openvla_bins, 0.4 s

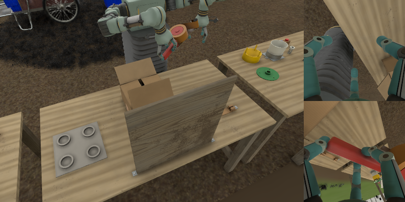R 97 -290 1066, 33 45 83, 60 -78 19, 55, tips 0 -61 146, 16 16 148, -15 16 147. L 317 -436 1262, 1 67 74, 42 67 -61, 99, tips 0 57 147, 50 -29 147, -51 -29 146. Base. Camera 921, -2 -68 -73

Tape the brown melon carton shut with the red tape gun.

126 123 129 127 128 128 71 128 128 128 127 127 128 128 128 129 126 124 130 127 128 128 179 128 128 128 128 128 128 128 128 128 127 128 128
